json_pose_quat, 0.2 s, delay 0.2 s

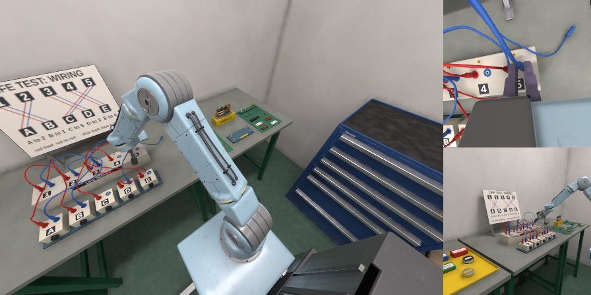R 667 191 978, 71 -1 -70, -1 -100 1, 11. Base. Camera 3 137 1498, 54 -40 -74, -60 -80 0
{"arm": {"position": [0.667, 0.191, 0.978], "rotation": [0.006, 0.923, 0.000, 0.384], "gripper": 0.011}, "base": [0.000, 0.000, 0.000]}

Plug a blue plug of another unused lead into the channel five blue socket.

{"arm": {"gripper": 0.000}}
